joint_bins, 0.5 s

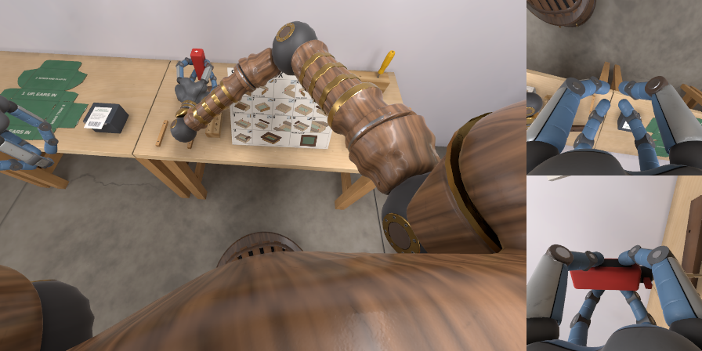R joints 1 86 -124 89 5 -109 -9, 828 35 220, 94 -35 4, 28 66 -70, 49, tips 0 -37 177, 30 -7 176, -8 32 174, -36 4 177. L joints 90 100 -77 130 106 -93 -6, 463 436 338, 0 0 -100, -66 75 0, 28, tips 0 24 178, 24 0 179, 0 -24 179, -24 0 178. Torso joints 322. Base. Camera 95 -12 744, 40 -11 -91, -26 -97 0

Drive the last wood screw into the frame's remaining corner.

126 124 126 123 127 129 130 45 128 128 128 128 128 128 128 128 128 128 128 128 128 128 128 128 128 128 128 37 128 128 128 128 128 128 128 128 128 128 128 128 128 128 128 128
